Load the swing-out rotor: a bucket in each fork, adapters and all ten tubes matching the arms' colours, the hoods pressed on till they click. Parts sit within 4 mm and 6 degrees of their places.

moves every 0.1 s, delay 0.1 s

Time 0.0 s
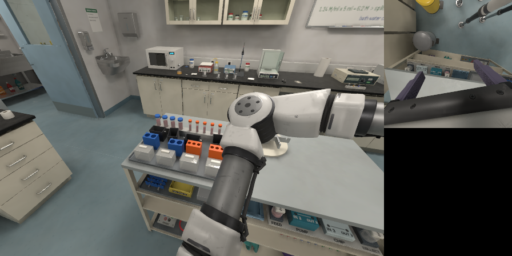C535 R600576265499600501401499487110e533542320 E492535

hold
E509510
E528531
E548553
E555560
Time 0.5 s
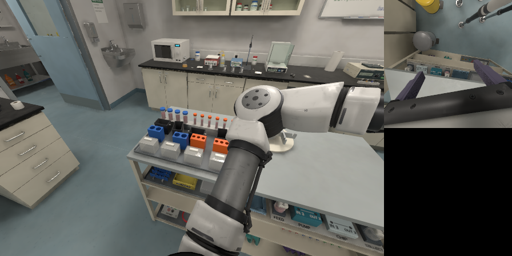C538 R602575259499600501400499493110e539540318 E496539

E542546
hold
hold
hold
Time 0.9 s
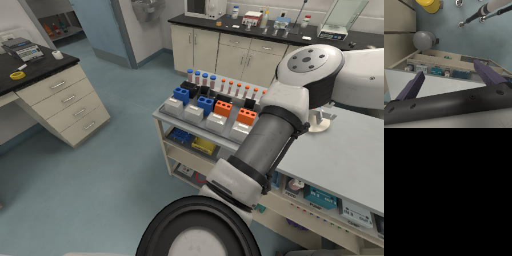C549 R606571244499600501400499510110e553537312 E506550

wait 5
R499500499 B501500499
R498500498 B502499499
R498500498 B504499499
R498500498 B505498498
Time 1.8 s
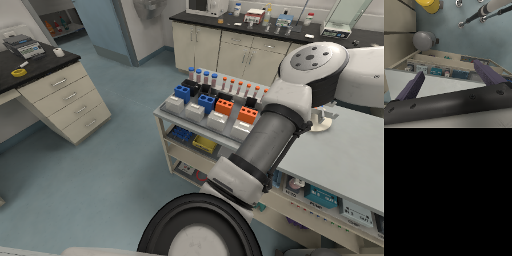C549 R605571243500600501401499510110e554536312 E506550

R497500497500499500500 B505498497
R496500496 B506498497
R496500495 B507498497
R495500495 B508497497
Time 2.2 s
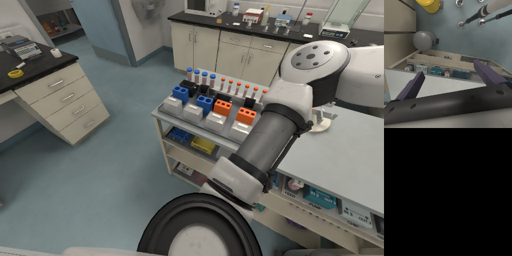C549 R604571241500600501400499509110e553536312 E506550

R495500494500499500500 B508497497
R494500493 B509497496
R493500493500499500500 B510497495
R493500493 B511496495
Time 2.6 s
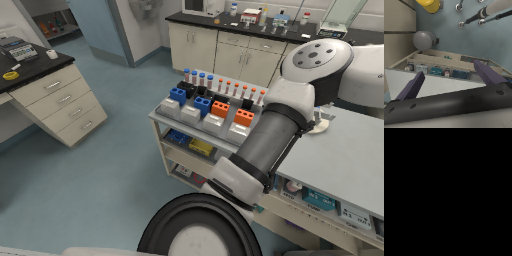C549 R602571239500600501400500508110e554535311 E506550

R494500493500499500500 B512496495
R494500492 B513496495
R492500491499499500500 B513496494
R491500491499498500500 B514495494
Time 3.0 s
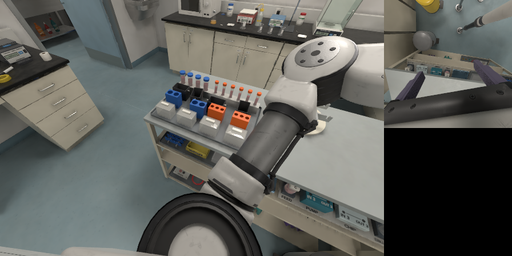C549 R599571236500600501400500507110e554534310 E506550

R492500491 B514495493
R493500490500499501500 B515495493
R492500490500499501500 B515495493
R491500490500498500500 B515495494
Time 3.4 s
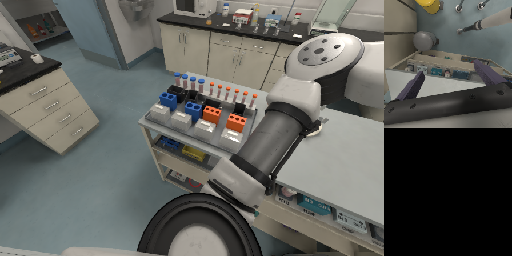C550 R596571232500600500400500505110e555532310 E506550

R491500489 B516495493
R491500488500499500500 B516494493
R491500489500499500500 B516494493
R491500489500498500500 B516494493
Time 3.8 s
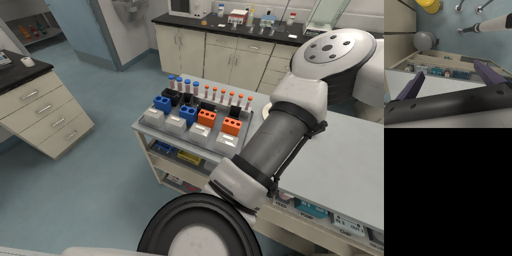C550 R592571227500600501400500503110e555530307 E506550

R490500488 B517495492
R491500488500498500500 B517495492
R491500489 B517494493
R491500489500499500500 B516494493
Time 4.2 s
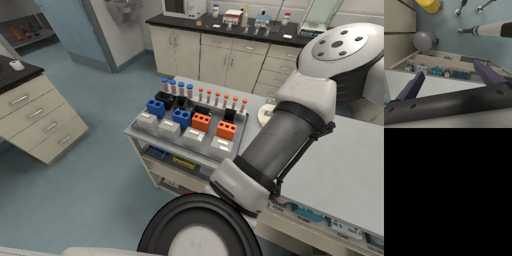C550 R588571222500600501400500500110e555528304 E506550

R491500488499499500500 B516494493
R491500488499498500500 B516495493
R492499489 B516495493
R492500489500499501500 B516495493
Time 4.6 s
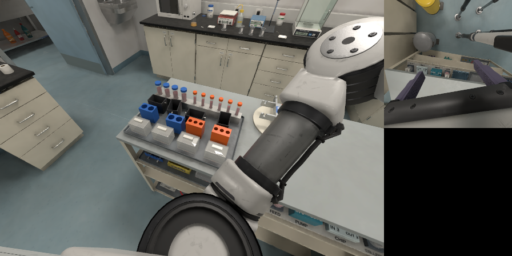C549 R584571218500600500400500499110e556526303 E506550

R492500489500499501500 B515494493
R493500490500499500500 B515495493
R493500489500499500500 B515495494
R492500490500498500500e505499493 B514495494
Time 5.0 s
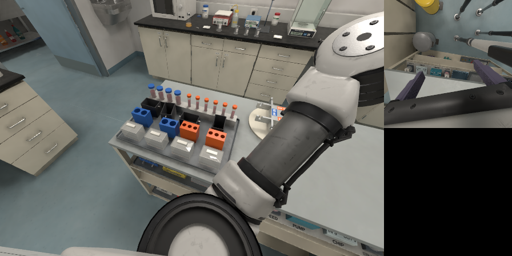C550 R581571213499600501400499496110e556523299 E506550

R493500491e506501494 B513495494
R494500491500499500500e506501494 B512496494
R494500491e505500494 B512496495
R494500492500499500500e505500494 B512496495
